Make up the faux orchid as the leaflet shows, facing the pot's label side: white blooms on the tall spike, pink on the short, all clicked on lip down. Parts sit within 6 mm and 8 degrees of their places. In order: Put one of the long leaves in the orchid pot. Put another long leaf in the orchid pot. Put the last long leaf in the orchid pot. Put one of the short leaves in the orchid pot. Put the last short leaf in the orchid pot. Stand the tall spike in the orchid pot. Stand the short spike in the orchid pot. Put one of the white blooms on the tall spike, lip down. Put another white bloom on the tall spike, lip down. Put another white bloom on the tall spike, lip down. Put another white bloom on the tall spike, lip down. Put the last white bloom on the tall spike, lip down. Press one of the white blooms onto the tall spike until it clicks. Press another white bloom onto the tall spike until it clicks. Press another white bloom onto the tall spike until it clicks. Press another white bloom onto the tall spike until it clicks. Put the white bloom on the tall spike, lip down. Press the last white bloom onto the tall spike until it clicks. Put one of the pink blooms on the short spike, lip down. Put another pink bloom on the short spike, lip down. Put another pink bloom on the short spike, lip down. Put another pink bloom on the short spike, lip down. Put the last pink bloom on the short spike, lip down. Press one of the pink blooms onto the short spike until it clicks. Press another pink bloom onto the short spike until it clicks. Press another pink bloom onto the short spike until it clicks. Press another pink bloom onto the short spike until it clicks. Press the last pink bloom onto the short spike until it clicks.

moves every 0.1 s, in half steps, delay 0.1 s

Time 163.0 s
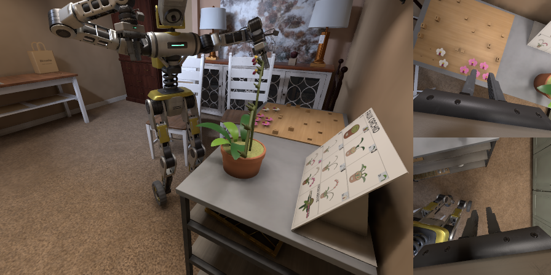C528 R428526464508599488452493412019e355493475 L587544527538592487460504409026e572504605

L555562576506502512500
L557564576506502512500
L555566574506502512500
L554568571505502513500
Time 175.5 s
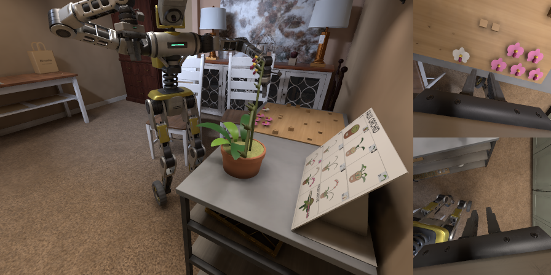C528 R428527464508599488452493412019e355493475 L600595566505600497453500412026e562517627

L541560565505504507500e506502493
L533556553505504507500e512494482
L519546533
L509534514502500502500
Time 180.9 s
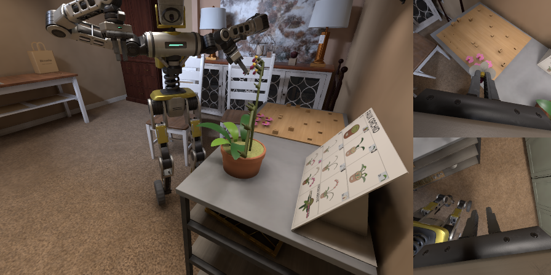C528 R410526463505599486434493425019e341493490 L553545509564576512502514401010e575489544

B520498424
B520498422
R498502500 B520498422
B519499425
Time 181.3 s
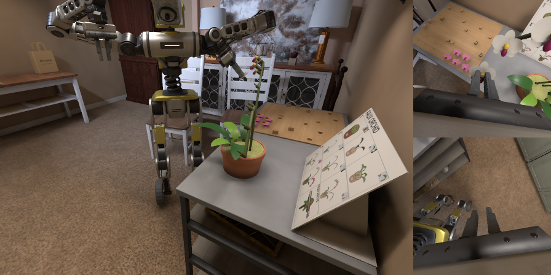C528 R391526466502599486419493442019e331493509 L541545479565576496478514403010e570489508

B518499430
B517499436
B515499444
B512500454
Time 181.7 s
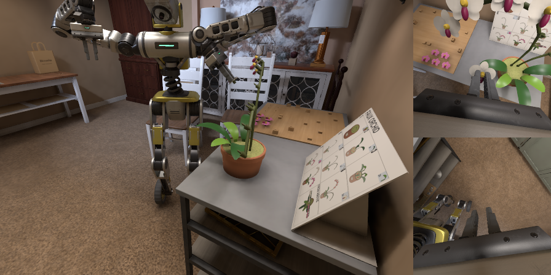C528 R376527472499599486409493459019e325493526 L525545456563576484460514409010e560489478

R502498500 L502500502 B509500465
L503500503 B506500477
B503500489
R500500498 L502500502
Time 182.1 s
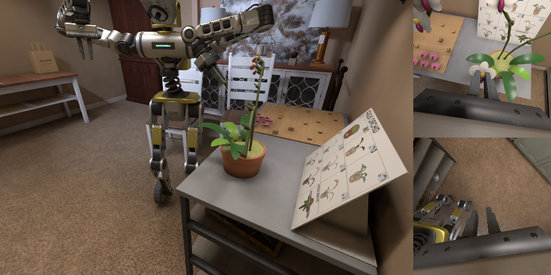C528 R371526475498599486406493466019e324493532 L519545448562576479453514413010e555489468

hold
hold
L500500498500498500500
hold
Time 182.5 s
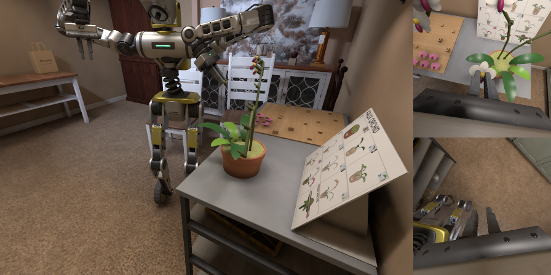C528 R371526475498599486406493466019e324493532 L519545448562576479454513412010e555489468

L500500500
hold
hold
L504492493497496495500e492486498
L508480483494492490500e480468500
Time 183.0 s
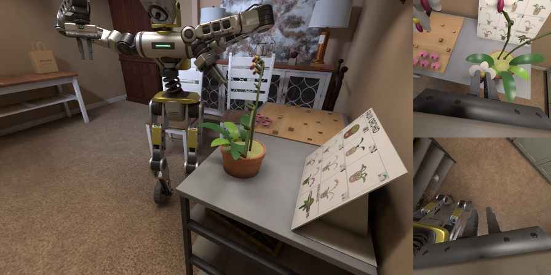C528 R371526475498599486406493466019e324493532 L519545447563575479455513412010e554488468

L511464468489488483500e470456497
L515456452486486480500e461446499
L520456437482486482500e460444503
L524464428479488485500e471464502
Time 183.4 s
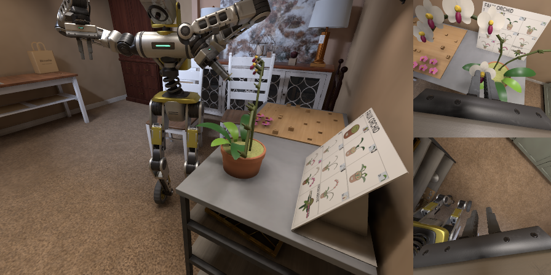C528 R371526475498599486406493466019e324493532 L522536438574564479466509406010e547477468

L527480432481492492500e490490500
L529496443484494498500
L527506463488498499500
L523510481492500498500
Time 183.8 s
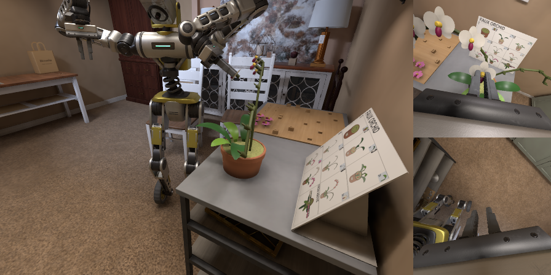C528 R371526475498599486406493466019e324493532 L528534426577559476471500404010e547477468

L512506492496500499500
hold
hold
L517504496
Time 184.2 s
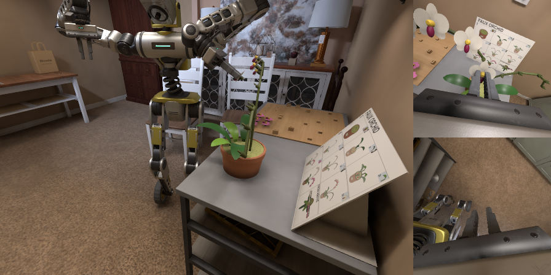C528 R371526475498599486406493466019e324493532 L530535425578558475471498404010e548478468

L535508489
L542510487
L540510488
L528510492
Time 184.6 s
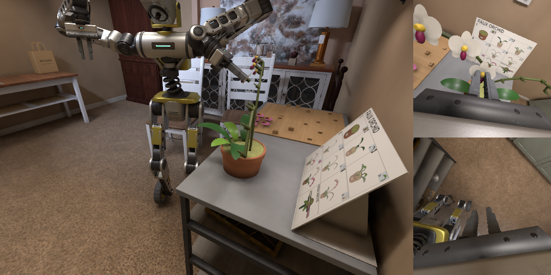C528 R371526475498599486406493466019e324493532 L538537422577558475471498404010e553481471

L517510496
L513510497
L511510496
L507506497
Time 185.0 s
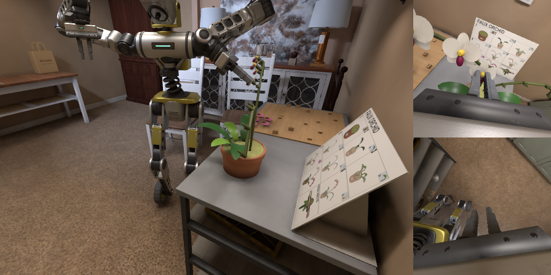C528 R371526475498599486406493466019e324493532 L541539421577558475471498404010e555482472

hold
L500500500
hold
L500500500500500500516
hold
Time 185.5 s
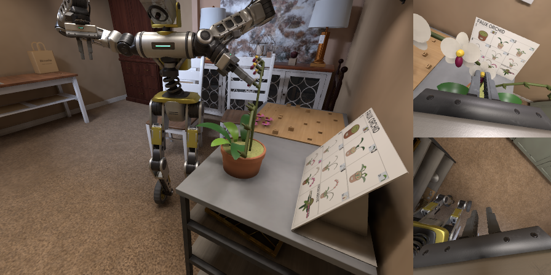C528 R371526475498599486406493466019e324493532 L541539421577558475471498404012e555482472

hold
hold
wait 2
L482486506
L465474511502498502538
